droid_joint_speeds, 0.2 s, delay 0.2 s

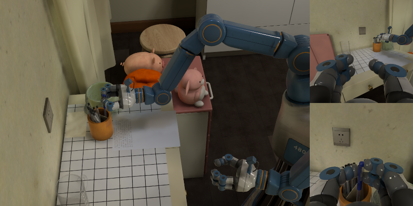R joints 54 53 7 83 -16 -63 80, 543 -679 174, 77 -63 8, -63 -78 1, 4, tips 0 -15 107, 15 13 108, -15 12 108. L joints -16 66 -6 101 -56 -69 97, 534 -166 169, 40 -92 0, -92 -40 0, 28, tips 0 26 115, 15 -25 117, -15 -25 117. Torso joints 132. Camera 1230 221 1248, -52 -48 -70, -66 75 -3

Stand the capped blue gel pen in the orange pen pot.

[0.03, 0.16, 0.00, -0.10, -0.04, -0.10, 0.03, 1.00, 0.000, 0.000, 0.000, 0.000, 0.000, 0.000, 0.000, 0.000, 0.000, 0.00, 0.00, 0.00, 0.00, 0.00, 0.00, 0.00, 0.75, 0.000, 0.000, 0.000, 0.000, 0.000, 0.000, 0.000, 0.000, 0.000, 0.000]
